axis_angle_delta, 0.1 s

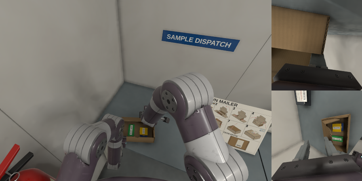R 478 -46 249, 63 -2 -77, -77 2 -64, 50. L 467 120 91, 98 -3 -20, 4 100 2, 2. Base. Camera 22 3 877, 72 3 -69, 4 -100 0

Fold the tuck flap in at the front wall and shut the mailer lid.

right position: -1.0 0.1 -1.2; rotation: -0.05 0.97 0.25 2.4; gripper: 5.4
left position: -0.1 0.0 -0.6; rotation: -0.31 0.94 0.12 0.8; gripper: 0.0
base: 0.0 0.0 0.0
